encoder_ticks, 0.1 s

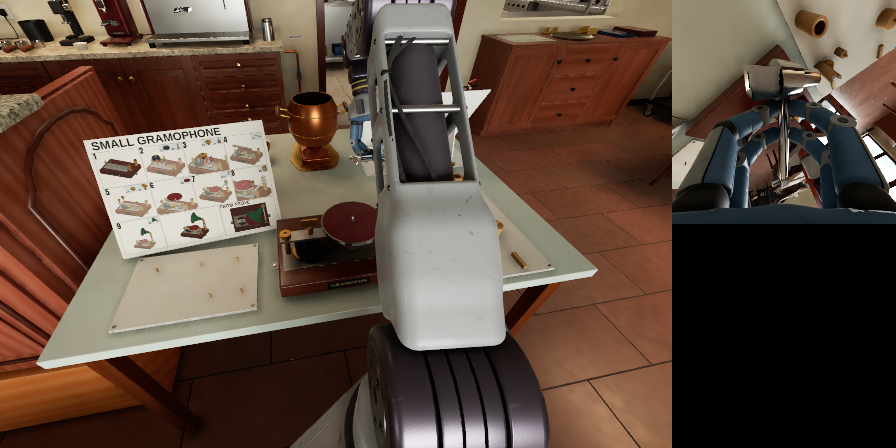R joints 37 47 67 -8 95 119, 745 -374 198, -47 18 -87, -82 -46 34, 6, tips 18 -10 146, 18 12 145, -18 10 145, -18 -12 146. Torso joints 339. Base. Head -41 42. Camera 298 136 569, 56 -48 -67, -65 -76 0
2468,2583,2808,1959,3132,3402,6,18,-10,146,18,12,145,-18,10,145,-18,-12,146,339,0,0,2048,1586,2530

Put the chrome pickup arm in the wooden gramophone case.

2526,2498,2922,2065,3019,3241,0,18,25,121,18,-34,110,-18,-34,112,-18,34,108,339,0,0,2048,1586,2530
